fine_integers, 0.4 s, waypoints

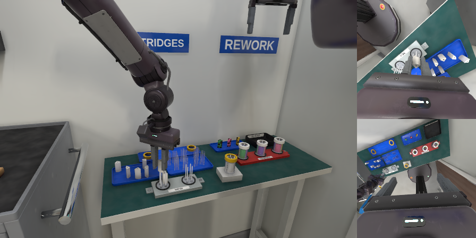R 443 30 496, 0 0 -100, 0 -100 0, 110. L 302 379 102, 0 0 -100, 51 86 1, 21. Base. Camera -216 367 439, 94 -8 -34, -8 -100 2
44297,2987,49605,31394,-2,-25,11000,30226,37863,10158,8348,30270,76,2068,0,0,0

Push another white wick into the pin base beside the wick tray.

44328,3002,49597,31396,-3,-38,11000,30193,37872,9147,8350,30275,82,1944,0,-2,3
